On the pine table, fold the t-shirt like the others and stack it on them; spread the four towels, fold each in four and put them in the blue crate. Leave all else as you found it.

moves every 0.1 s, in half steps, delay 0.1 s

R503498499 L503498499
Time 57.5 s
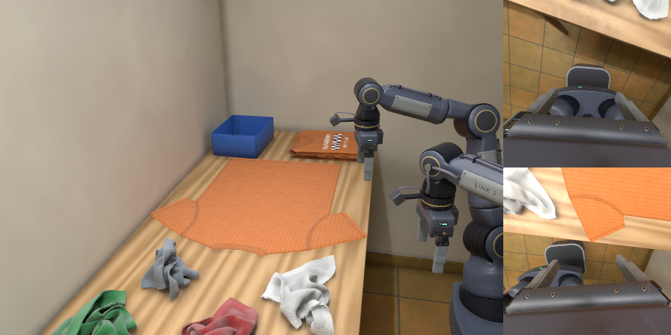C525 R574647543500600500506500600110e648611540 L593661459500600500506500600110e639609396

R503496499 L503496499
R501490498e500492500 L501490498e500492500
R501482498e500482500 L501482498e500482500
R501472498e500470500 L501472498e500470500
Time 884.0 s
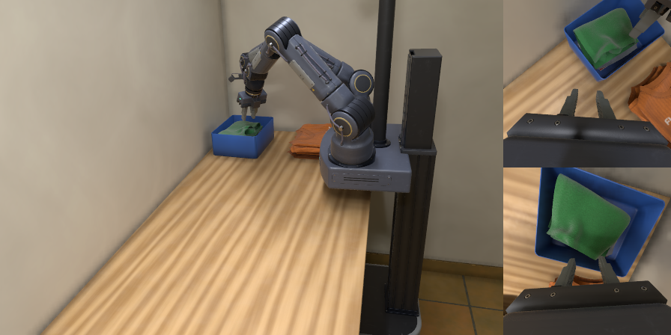C525 R492662748500600500502500600044e526574683 L487652695480591536588500548034e521558610

R511518512500538500500
R510518514500538500500
R510518514500538500500
R510520514500536500500
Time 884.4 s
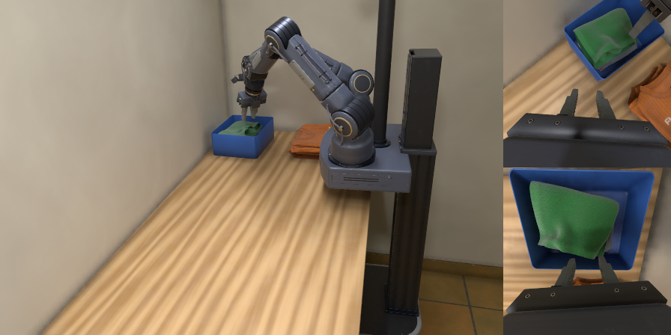C525 R494666751500600500529500596044e524577684 L487652695480591536588500548034e521558610

R508518510502532501500
R506514509502526501500
R507510504500520500500
R505508503500516500500
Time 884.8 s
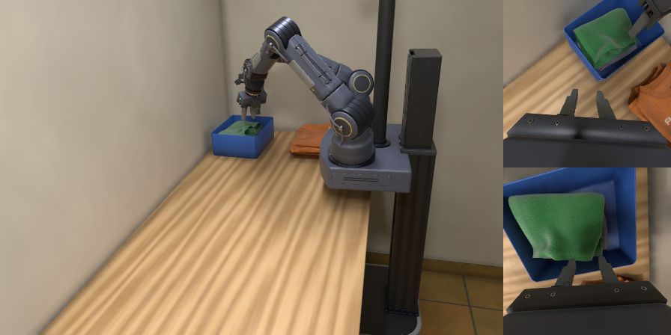C525 R495669753500600500547500588044e522581685 L487652694480591536588500548034e521558610

hold
hold
hold
R502500501500504500500
R502504504500510500500
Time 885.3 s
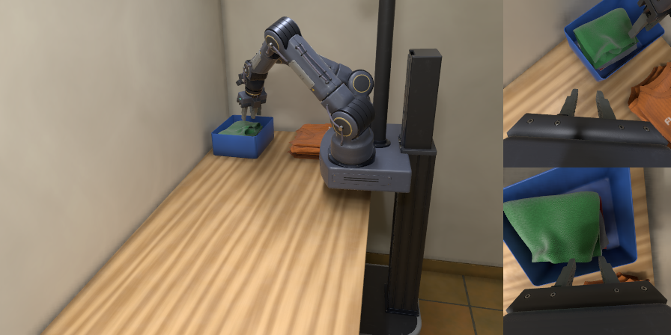C525 R495670753500600500550500586044e522581686 L487652695480591536588500548034e521558610

R504508505500516500500
R503510507500520500497
R503514507500524500500
R503516507500526500500
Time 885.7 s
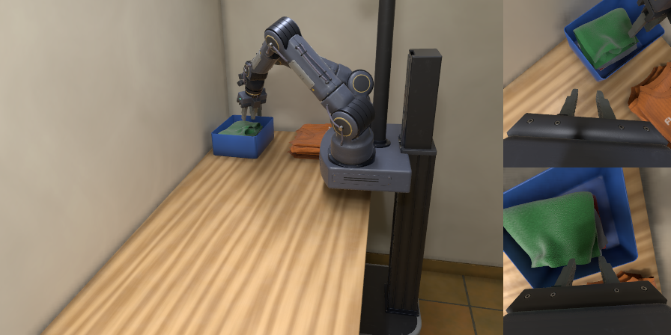C525 R495672755500600500560500580044e520584687 L487652695480591536588500548034e521558610

R505518503500524500500
R503520502502518501500
R501524498502510501500
R501524498
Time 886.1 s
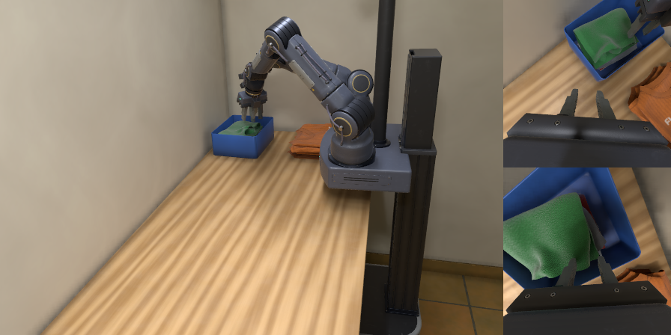C525 R496676756500600500572500570041e519587687 L487652695480591536588500548034e521558610

R501522498
R501518498
R501514498e500500512
R501510498e503494514
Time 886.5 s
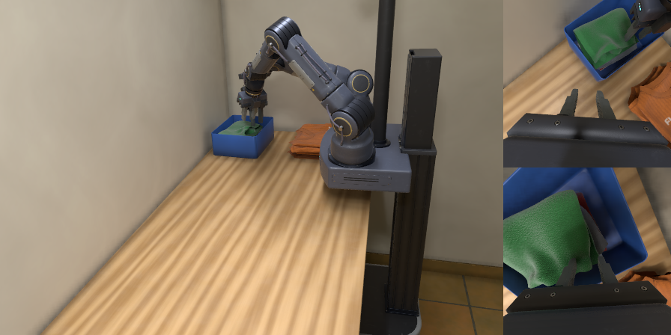C525 R495681756500600500572500569041e518589688 L487652695480591536588500548034e521558610

hold
R504500498500500500500
hold
hold
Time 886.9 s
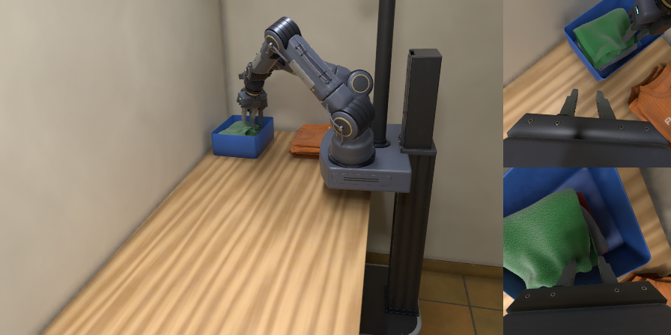C525 R496682756500600500572500569041e519588689 L487652695480591536588500548034e521558610

R501498498
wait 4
R501498498500500500496
hold
R501498498500500500492
R499498497
R498498496500500500496
